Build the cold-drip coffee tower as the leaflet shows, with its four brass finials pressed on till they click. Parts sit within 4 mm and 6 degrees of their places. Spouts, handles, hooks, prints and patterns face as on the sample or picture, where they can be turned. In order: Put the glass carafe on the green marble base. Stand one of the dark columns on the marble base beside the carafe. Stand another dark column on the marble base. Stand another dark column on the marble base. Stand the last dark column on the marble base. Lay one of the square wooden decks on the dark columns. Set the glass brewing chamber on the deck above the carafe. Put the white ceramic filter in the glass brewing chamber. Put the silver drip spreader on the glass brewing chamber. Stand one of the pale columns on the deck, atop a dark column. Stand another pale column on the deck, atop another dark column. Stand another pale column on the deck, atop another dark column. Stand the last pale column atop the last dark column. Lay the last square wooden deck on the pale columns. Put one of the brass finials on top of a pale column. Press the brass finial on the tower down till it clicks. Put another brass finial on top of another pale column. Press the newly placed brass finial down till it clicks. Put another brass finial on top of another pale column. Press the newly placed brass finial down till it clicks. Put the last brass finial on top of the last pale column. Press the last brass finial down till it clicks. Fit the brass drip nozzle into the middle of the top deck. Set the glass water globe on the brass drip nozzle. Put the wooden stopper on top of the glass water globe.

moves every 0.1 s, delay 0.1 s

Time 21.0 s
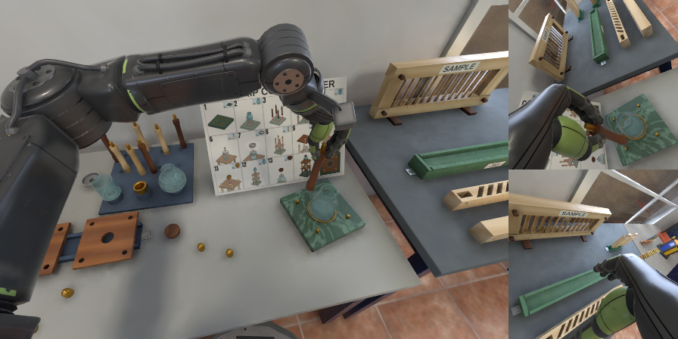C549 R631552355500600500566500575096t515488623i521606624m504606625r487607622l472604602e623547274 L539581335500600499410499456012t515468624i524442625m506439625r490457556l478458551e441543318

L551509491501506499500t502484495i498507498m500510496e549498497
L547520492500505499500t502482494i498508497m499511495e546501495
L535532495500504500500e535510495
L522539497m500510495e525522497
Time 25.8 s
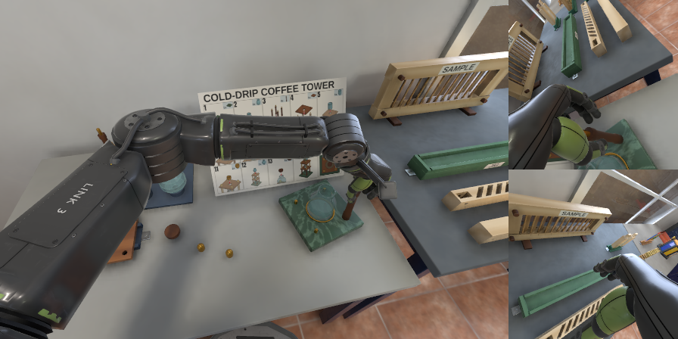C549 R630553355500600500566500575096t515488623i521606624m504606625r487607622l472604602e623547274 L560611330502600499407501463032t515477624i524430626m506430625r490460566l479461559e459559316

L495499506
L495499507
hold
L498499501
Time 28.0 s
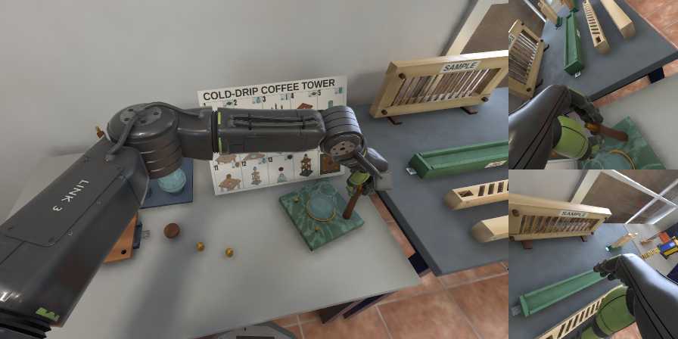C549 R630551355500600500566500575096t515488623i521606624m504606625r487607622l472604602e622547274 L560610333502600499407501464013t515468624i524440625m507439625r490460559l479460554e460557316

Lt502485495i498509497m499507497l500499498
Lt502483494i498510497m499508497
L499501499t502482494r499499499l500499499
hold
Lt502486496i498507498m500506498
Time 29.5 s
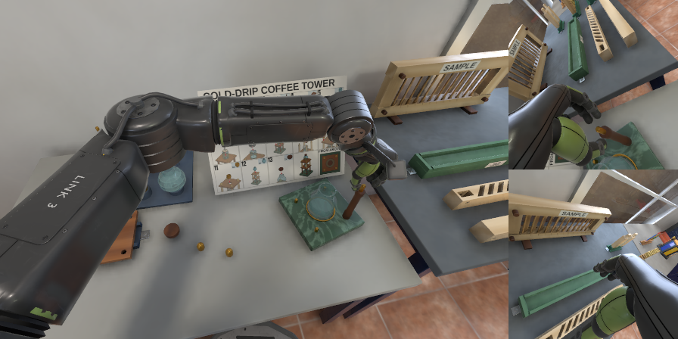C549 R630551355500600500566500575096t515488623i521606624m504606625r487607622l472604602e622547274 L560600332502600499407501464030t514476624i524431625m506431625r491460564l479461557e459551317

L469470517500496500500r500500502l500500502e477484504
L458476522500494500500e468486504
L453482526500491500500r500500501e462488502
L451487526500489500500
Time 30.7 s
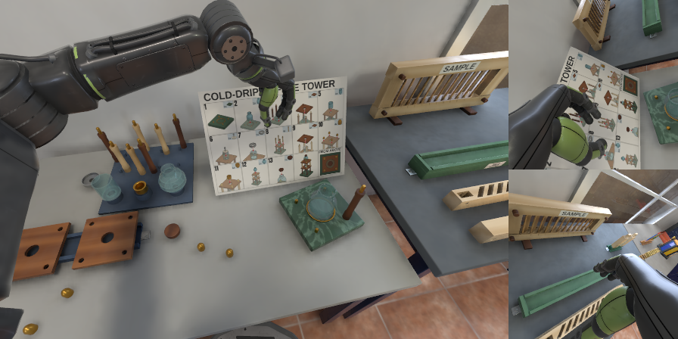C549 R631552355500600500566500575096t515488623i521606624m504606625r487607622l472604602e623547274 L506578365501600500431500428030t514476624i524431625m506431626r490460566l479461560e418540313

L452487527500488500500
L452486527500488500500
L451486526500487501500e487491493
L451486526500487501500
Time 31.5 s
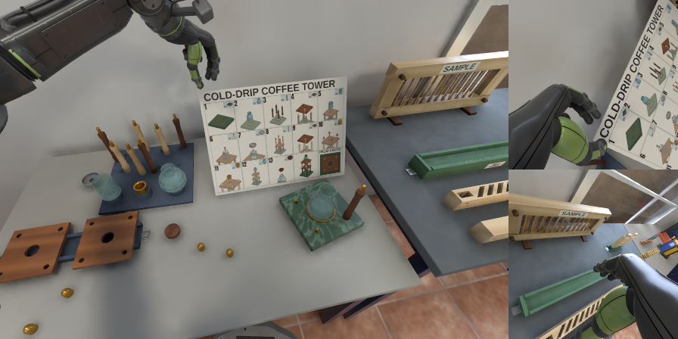C549 R631552355500600500566500575096t515488623i521606624m504606625r487607622l472604602e623547274 L465567389501600500462500408030t514476624i524431625m506431626r490460566l479461560e408537308

L451494526500488501500
L452502526501487500500e503498501
L457518523501487500500
L464531519501488501500
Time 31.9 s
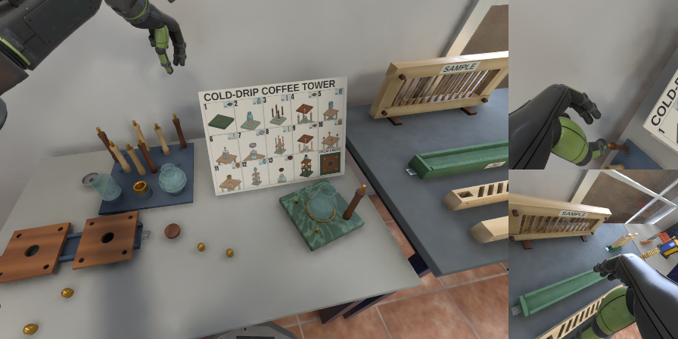C549 R631552355500600500566500575096t515488623i521606624m504606625r487607622l472604602e623547274 L445567400501600500479500402030t514476624i524431625m506431626r490460566l479461560e408537309

L476545513500489501500
L486550508500490500500
L494553503501493500500
L497550499501495501500
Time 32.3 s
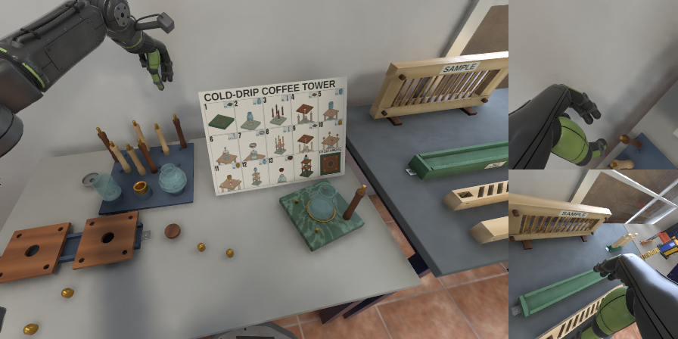C549 R631552355500600500566500575096t515488623i521606624m504606625r487607622l472604602e623547273 L436587406500600499495499400030t514476624i524431625m506431626r490460566l479461560e408547309

L499539498e498516500
L500526499e501509500
L500512499
hold
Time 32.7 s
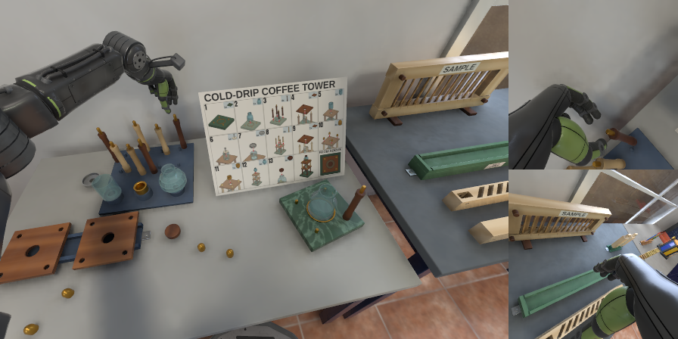C549 R631552355500600500566500575096t515488623i521606624m504606625r487607622l472604602e623547273 L436602406499600500498500400030t514476624i524431625m506431626r490460566l479461560e407552309

L499498499
hold
L499500499
L500506499
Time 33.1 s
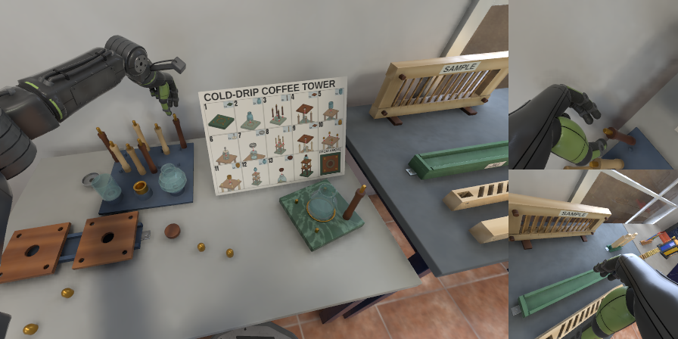C549 R631552355500600500566500575096t515488623i521606624m504606625r487607622l472604602e623547274 L436602406499600500498500400030t514476624i524431625m506431626r490460566l479461560e407552309

L501513499
L501519499
L500522499
L499519499
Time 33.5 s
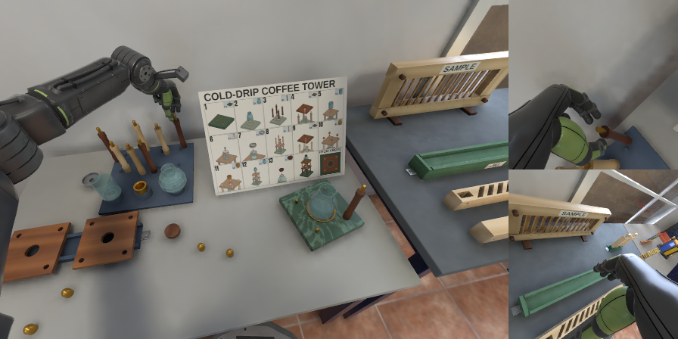C549 R631552355500600500566500575096t515488623i521606624m504606625r487607622l472604602e623547274 L436610406499600500498500400030t514476624i524431625m506431626r490460566l479461560e408556309

L499514499
L500506499
hold
hold
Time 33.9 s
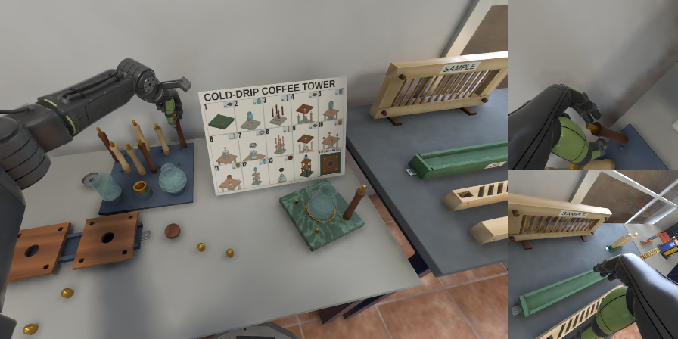C549 R631552355500600500566500575096t515488623i521606624m504606625r487607622l472604602e623547274 L436614406500600500498500400030t514476624i524431625m506431626r490460566l479461560e408558310

L499499498
hold
hold
L499499499
hold
hold
L500499499
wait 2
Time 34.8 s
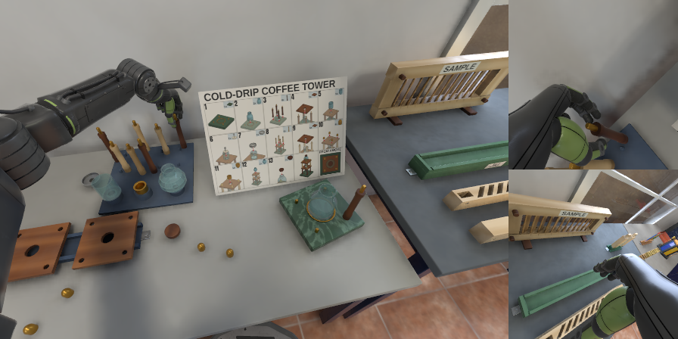C549 R631552355500600500566500575096t515488623i521606624m504606625r487607622l472604602e623547274 L436614406499600500498500400030t514476624i524431625m506431626r490460566l479461560e408558310

hold
Lt501489501i500510500m500506500
hold
Lt500495500i500506500m500506500
Lt500498499
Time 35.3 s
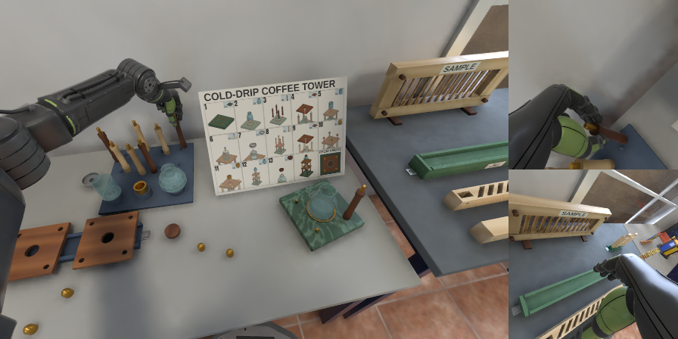C549 R631552355500600500566500575096t515488623i521606624m504606625r487607622l472604602e623547274 L436614406499600500498500400016t515468625i524439626m506436626r490460566l479461560e408558310

Lt501491497i499504498m500504498r500500499l500500499
Lt501483495i499507498m500506497r500500497l500500497
Lt501485495i499507498l501500497
Lr500500497
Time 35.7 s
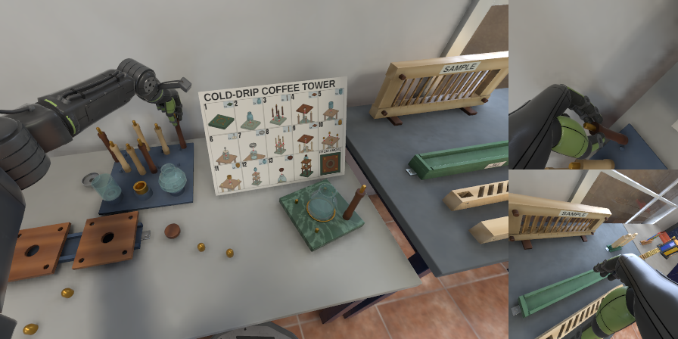C549 R631552355500600500566500575096t515488623i521606624m504606625r487607622l472604602e623547274 L436614406499600500498500400013t515466624i524440625m506437626r490460564l479461557e408558309

L499494499t501487496m500507497r500500497l501499498
L499487498l500500498
L499476498m500508497r500500497l500500498
L499465499t501486496l500500498
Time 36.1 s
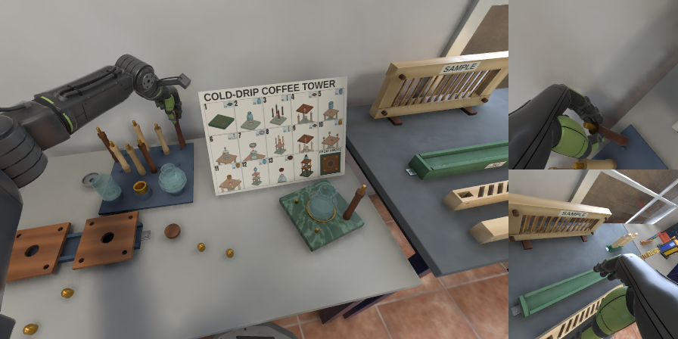C549 R631552355500600500566500575096t515488623i521606624m504606625r487607622l472604602e623547273 L436609405499600500498500400012t515466624i524440625m506437625r491460560l479461555e407555309

Re499500502 L500455499500501499500i499507498r500500497l500499498e501478501
L500449499500503499500t501486495l500499498
L499445499500504500500r499499498l500499498
L499444498500505500500t501487496
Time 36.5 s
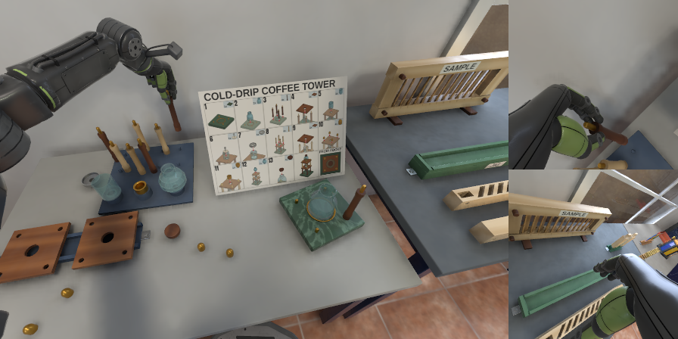C549 R631552355500600500566500575096t515488623i521606624m504606625r487607622l472604602e623547274 L436588406500600500494500400012t515466624i524441625m506437626r490459557l479459552e408546309

L500444498500507500500
L501444498500508500500r500499499l500499499
L505445497500508500500
R499499499 L511447494500508500500e520472502
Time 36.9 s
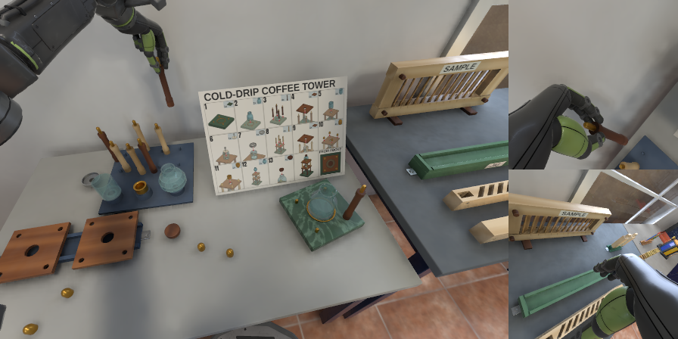C549 R631552355500600500566500575096t515488623i521606624m504606625r487607622l472604602e623547274 L437565405500600500484500401012t515466624i524441625m506437625r490458556l478458551e413536310

L520451489500508500500t501487496i498506498r500498499
L528456485500508500500
L536467482500508500500
L542476480500508500500
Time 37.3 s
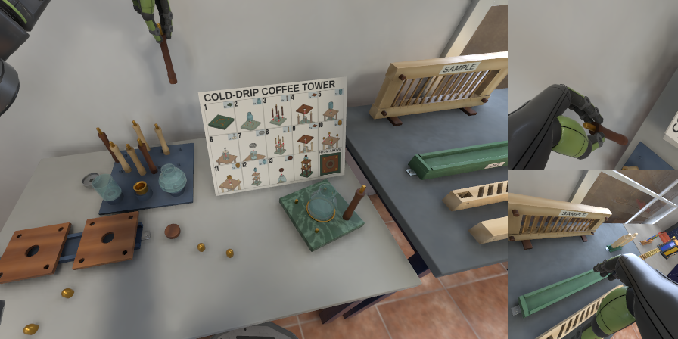C549 R631552355500600500566500575096t515488623i521606624m504606625r487607622l472604602e623547274 L449547400500600500472500404012t515466624i524441625m506437625r490457555l478458551e419527310

L546485478500508500500
L548490477500509500500t501486495e507493500
L549493477500509500500m500508496e509494500
L549494477500508499500t501485495i499507497m500509496e513495502
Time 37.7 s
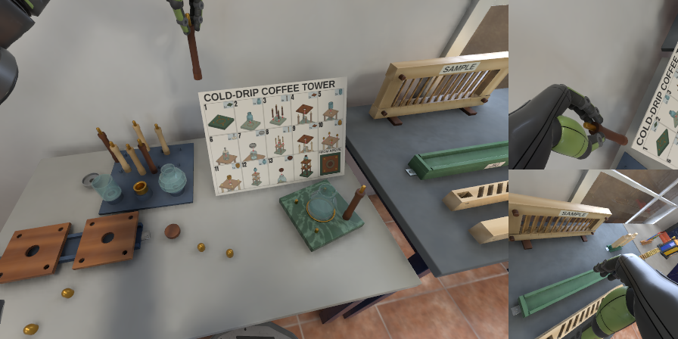C549 R631552355500600500566500575096t515488623i521606624m504606625r487607622l472604602e623547274 L470542391499600500460500408012t515466624i524441625m506437625r490457555l478458551e421524310

L549496476499508499500t501484494i498508497e516497503
L548495477500508500500t501482494m499510496e518496503
L548494477500508500500i498508497e521495503
L548494477500508499500e524495503
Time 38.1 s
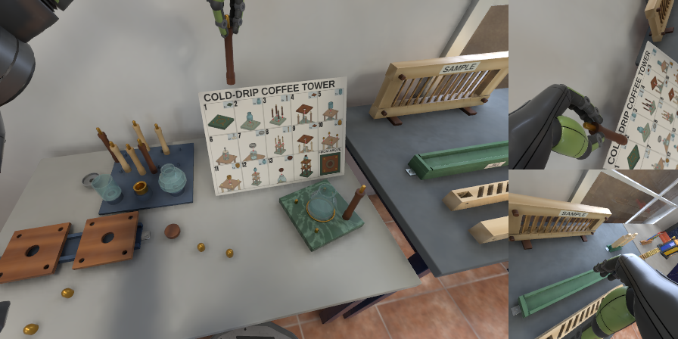C549 R631552355500600500566500575096t515488623i521606624m504606625r487607622l472604602e623547274 L491541381499600500449500414012t515466624i523441625m506437625r490457555l478458551e428522311

L548495477500509499500e526495502
L548495477500509500500
L548494477500508500500
L549494477500508499500
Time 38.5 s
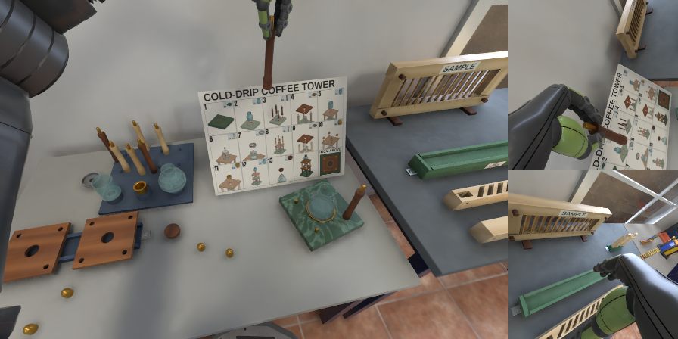C549 R631552355500600500566500575096t515488623i521606624m504606625r487607622l472604602e623547274 L513539372500600500439500421012t515466624i523441625m505437625r490457555l478458551e440519311

L548495477500508499500
L548497476500508500500e536492494
L547502477500508500500e535487490
L546509478500508500500e533492491
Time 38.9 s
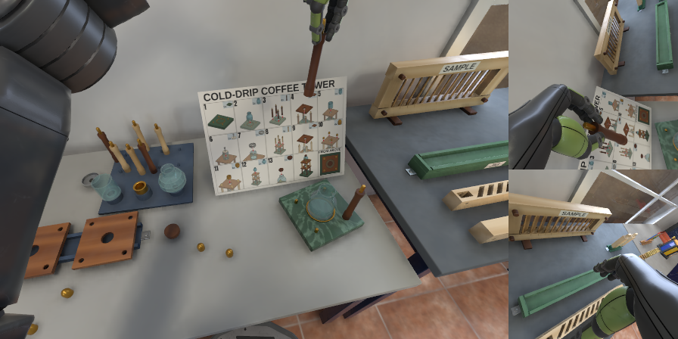C549 R631552355500600500566500575096t515488623i521606624m504606625r487607622l472604602e623547274 L534538362500600500430499429012t515466624i523441625m505437625r490457555l478458551e454516309

L541521481500508499500e526504497
L534533484501508499500
L523544489501508499500
L513549493500508499500
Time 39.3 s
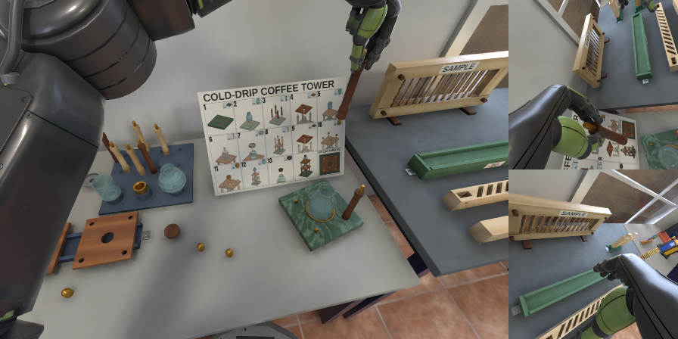C549 R630552355500600500566500575096t515488623i521606624m504606625r487607622l472604602e622547274 L549552356500600500421500438012t515466624i523441625m505437625r490457555l478458551e461521310

L505552496500508500500
L500553497500508500500e495528511
L499554498500507500500e493531509
L499554499500506500500
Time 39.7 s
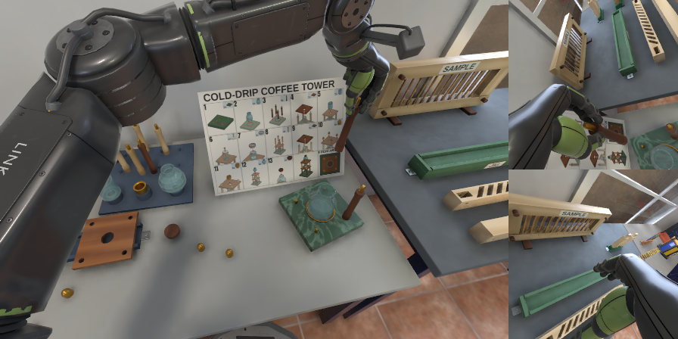C549 R630552355500600500566500575096t515488623i521606624m504606625r487607622l472604602e623547274 L551575355500600500415500447012t515466624i523441625m505437625r490457555l478458551e458533315

L499552499500504500500
L498550500500503500500
L498542499
L499531499
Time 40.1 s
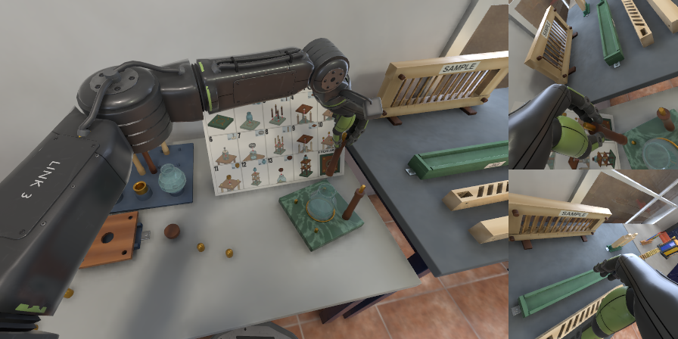C549 R630552355500600500566500575096t515488623i521606624m504606625r487607622l472604602e623547274 L551596355500600500412499452012t515466624i523441625m505437625r490457555l478458551e457546317

L499517499
L499506498
hold
hold
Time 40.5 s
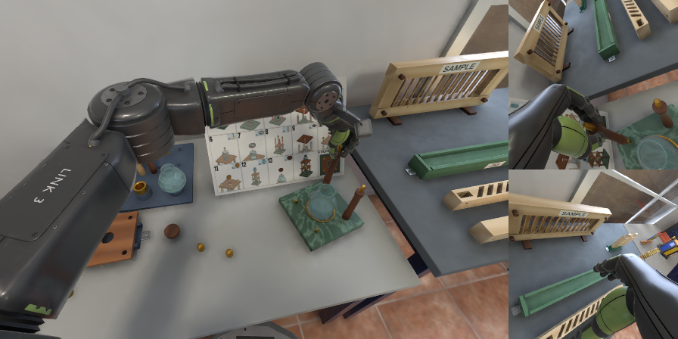C549 R630552355500600500566500575096t515488623i521606624m504606625r487607622l472604602e623547274 L551601355500600500412500452012t515466624i523441625m505437625r490457555l478458551e457549317

hold
L499503499500500499500
L499508498
L499511498499500499500
L500511498e502514499
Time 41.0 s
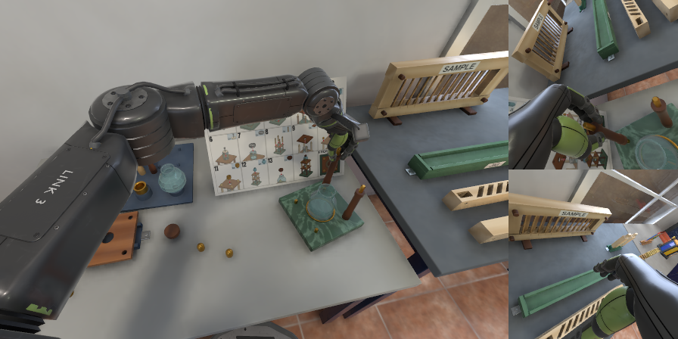C549 R630552355500600500566500575096t515488623i521606624m504606625r487607622l472604602e623547274 L551604354501600499412500452012t515466624i523441625m505437625r490457555l478458551e457551317

L499511499e501513499
L499511499e502509499
L499510499e503508499
L499509499
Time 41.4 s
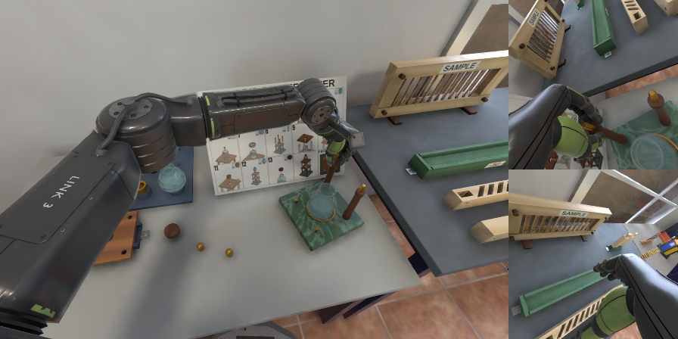C549 R630552355500600500566500575096t515488623i521606624m504606625r487607622l472604602e623547274 L551609354501600499412500452012t515466624i523441625m505437625r490457555l478458551e457555317

L499507499
hold
hold
hold
L498502497
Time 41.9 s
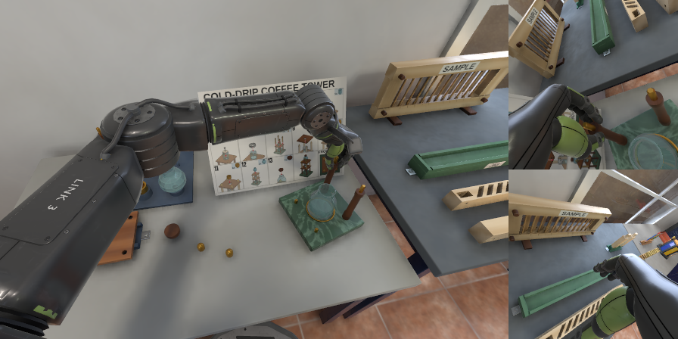C549 R631552355500600500566500575096t515488623i521606624m504606625r487607622l472604602e623547274 L551611355501600499412501452012t515466624i523441625m505437625r490457555l478458551e457556317

L497503496
hold
hold
hold
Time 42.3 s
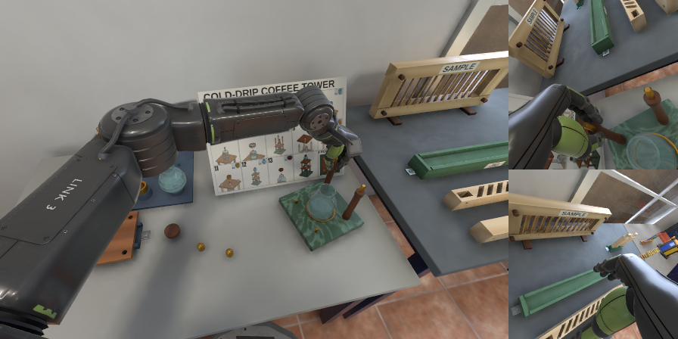C549 R631552355500600500566500575096t515488623i521606624m504606625r487607622l472604602e623547274 L551611354501600499412501452012t515466624i523441625m505437625r490457555l478458551e457556317

L498501499t500491498i499504499m500505498
L498499499t500499500i500500501m500501500
Lt500502500i500498500m500498500
L498497498t500504500i500496500m500496500
L498490498t500508500i500491500m500492500r500501502l500501501
L499481499i500492500m501493500r500504504l501502505
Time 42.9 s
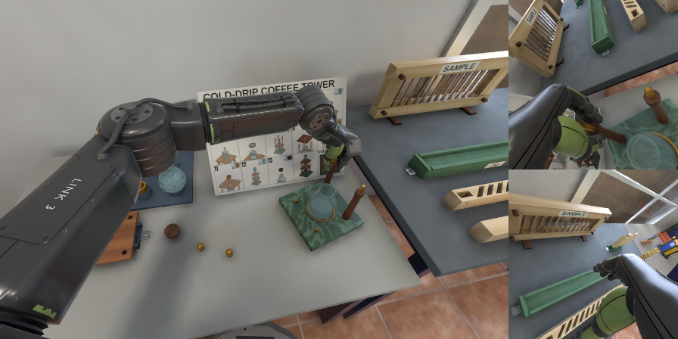C549 R630552355500600500566500575096t515488623i521606624m504606625r487607622l472604602e622547274 L550611354501600499412500452017t515469624i524439625m505435625r490457555l478458551e456556317

L499476499m501498500r500501505l500501504
L497475499r500501503l501502504
L485477501r500499504l501501504
L471480504500499500500l501501504e476489503
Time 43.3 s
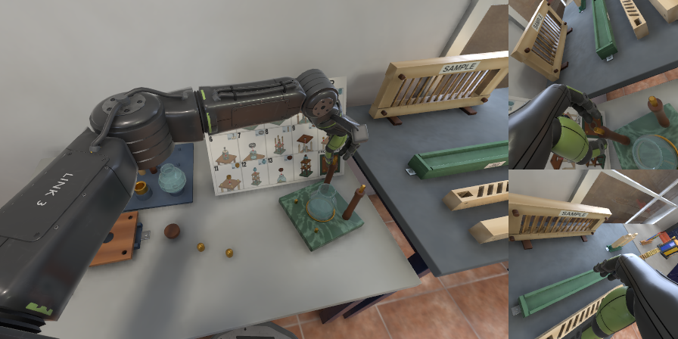C549 R630552355500600500566500575096t515488623i521606624m504606625r487607622l472604602e622547274 L550601354501600499412500452030t515475625i524431625m506430625r490459561l479461556e453551318

L457487506500497500500r500499503e464492503
L449494507500496500500r500500502e457496501
L445497508500495500500l500500501e454498498
L445497508500494500500r500501501e455497495
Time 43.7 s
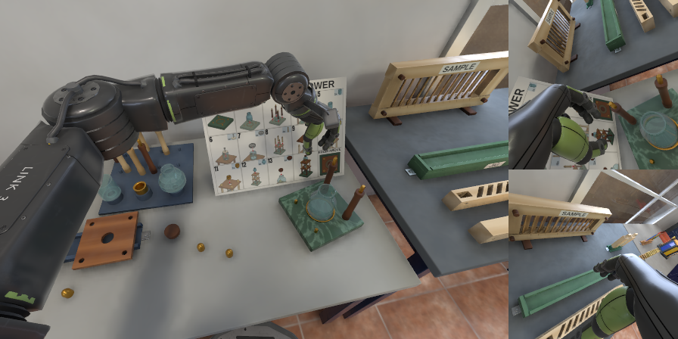C549 R630552355500600500566500575096t515488623i521606624m504606625r487607622l472604602e623547274 L531597357501600499415501448030t515476625i524431625m506431625r490459565l479461559e435549318

L446497508500493500500e456498492
L446497508500493500500r500501501e459498490
L445497508500493501500
L445497508499493501500
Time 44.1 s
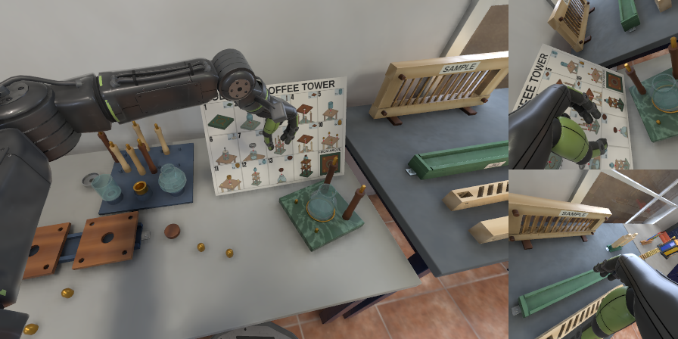C549 R631552355500600500566500575096t515488623i521606624m504606625r487607622l472604602e623547274 L508596361501600500421501439030t515476625i524431625m506431625r490460566l479461560e416547313

L445496508499493500500
L445498508500493500500
L445498508500493500500e467499481
L446497508500494501500
